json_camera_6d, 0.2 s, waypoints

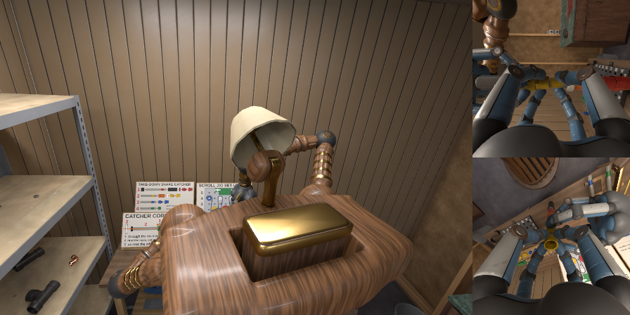R 32 295 1140, -5 92 40, -39 -38 84, 22, tips 0 -21 178, 20 0 178, 0 21 178, -22 0 178. L 20 352 1166, 98 12 -15, -17 91 -37, 34, tips 0 23 177, 28 0 178, 0 -30 178, -24 -2 178. Base. Camera 1127, 5 -92 -39
{"right": {"position": [0.032, 0.295, 1.140], "rotation": [-0.919, 0.110, -0.379, -0.391, -0.384, 0.836], "gripper": 0.022, "thumb": [0.000, -0.021, 0.178], "index": [0.020, 0.000, 0.178], "middle": [0.000, 0.021, 0.178], "ring": [-0.022, 0.000, 0.178]}, "left": {"position": [0.020, 0.352, 1.166], "rotation": [-0.093, -0.394, -0.914, -0.171, 0.911, -0.375], "gripper": 0.034, "thumb": [0.000, 0.023, 0.177], "index": [0.028, 0.000, 0.178], "middle": [0.000, -0.030, 0.178], "ring": [-0.024, -0.002, 0.178]}, "base": [0.000, 0.000, 0.000]}

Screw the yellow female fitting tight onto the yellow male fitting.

{"right": {"position": [0.032, 0.295, 1.140], "rotation": [-0.918, 0.111, -0.381, -0.393, -0.384, 0.836], "gripper": 0.007, "thumb": [0.000, -0.014, 0.174], "index": [0.010, 0.000, 0.172], "middle": [-0.001, 0.010, 0.172], "ring": [-0.011, 0.000, 0.172]}, "left": {"position": [0.020, 0.352, 1.166], "rotation": [-0.092, -0.393, -0.915, -0.171, 0.912, -0.374], "gripper": 0.018, "thumb": [-0.001, 0.016, 0.174], "index": [0.016, -0.006, 0.173], "middle": [0.006, -0.019, 0.173], "ring": [-0.011, 0.007, 0.172]}, "base": [0.000, 0.000, 0.000]}
